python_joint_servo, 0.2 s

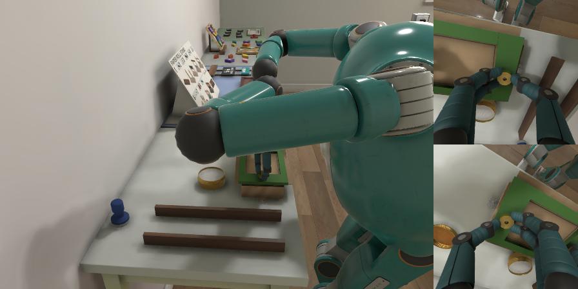R joints 85 53 -73 130 79 -88 -36, 332 -100 70, 1 0 -100, -67 74 -1, 14, tips 0 -16 144, 12 16 145, -12 13 145. L joints 89 45 -76 133 80 -88 36, 293 67 70, -1 1 -100, -34 94 1, 14, tips 0 16 145, 12 -13 145, -12 -16 146. Torso joints 455. Base. Camera 174 802 563, 28 -83 -48, -95 -31 -3
right.servo_j([1.492, 0.919, -1.282, 2.271, 1.383, -1.528, -0.635])
right.gripper.move(0.014)
right.move_thumb(0.000, -0.016, 0.144)
right.move_index(0.012, 0.016, 0.145)
right.move_middle(-0.012, 0.013, 0.145)
left.servo_j([1.549, 0.792, -1.334, 2.319, 1.389, -1.539, 0.626])
left.gripper.move(0.014)
left.move_thumb(0.000, 0.016, 0.145)
left.move_index(0.012, -0.013, 0.145)
left.move_middle(-0.012, -0.016, 0.146)
torso.move(0.455)
base.move(0.000, 0.000, 0.000)

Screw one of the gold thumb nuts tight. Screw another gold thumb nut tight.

right.servo_j([1.466, 0.905, -1.250, 2.273, 1.379, -1.561, -0.178])
right.gripper.move(0.000)
right.move_thumb(0.000, 0.011, 0.129)
right.move_index(0.012, -0.006, 0.136)
right.move_middle(-0.012, -0.005, 0.136)
left.servo_j([1.571, 0.798, -1.353, 2.315, 1.394, -1.509, 0.162])
left.gripper.move(0.000)
left.move_thumb(0.000, -0.012, 0.129)
left.move_index(0.012, 0.003, 0.137)
left.move_middle(-0.012, 0.005, 0.136)
